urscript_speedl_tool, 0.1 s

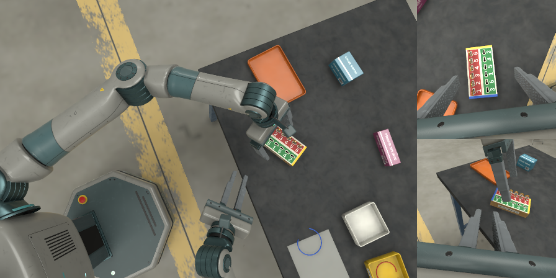R 87 897 -13, 30 59 75, 93 1 -38, 23. L 208 927 105, 36 90 -25, -59 1 -81, 117. Camera 1038, 0 99 11, 100 0 0

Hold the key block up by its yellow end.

speedl(in_tool([0.002, 0.001, 0.043, 0.03, 0.02, 0.01]), a=5) # right
rq_move(209) # right
speedl(in_tool([0.113, -0.035, 0.109, -0.06, -0.16, 0.07]), a=5) # left
rq_move(22) # left
